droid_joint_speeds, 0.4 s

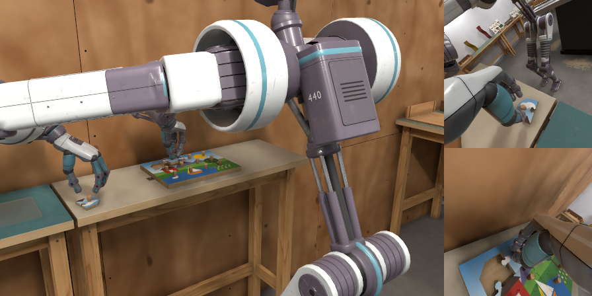R joints 115 11 -113 102 61 -105 154, 672 37 55, 15 -6 -99, 51 -85 13, 0, tips 21 46 153, 34 66 155, 8 66 155. L joints 98 75 -90 101 123 -81 -101, 531 405 59, -2 -3 -100, 50 87 -4, 34, tips 21 -31 153, 34 -85 155, 9 -85 155. Torso joints 480. Base. Camera -664 705 552, 79 -53 -31, -56 -83 -1

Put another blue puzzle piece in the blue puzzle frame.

[-0.02, 0.01, -0.03, 0.07, -0.12, -0.02, 0.17, 1.00, 0.000, 0.000, 0.000, 0.000, 0.000, 0.000, 0.000, 0.000, 0.000, 0.00, 0.00, 0.00, 0.00, 0.00, 0.00, 0.00, 0.72, 0.000, 0.000, 0.000, 0.000, 0.000, 0.000, 0.000, 0.000, 0.000, 0.000, 0.000, 0.000, 0.000]
